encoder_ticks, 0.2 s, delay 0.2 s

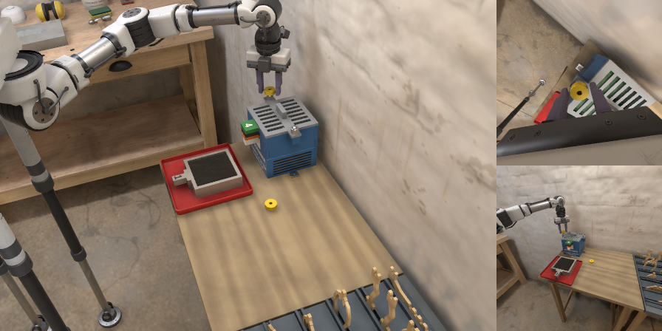R joints -51 97 84 75 -95 -98 -87, 832 136 180, 0 0 -100, 88 -47 0, 40. Torso joints 682. Base. Camera 653 -978 865, 7 76 -65, 99 -14 -6
1471,3153,3002,2898,962,938,1061,40,682,0,0,2048

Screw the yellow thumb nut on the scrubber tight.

1468,3167,3020,2900,944,953,467,40,683,0,0,2048
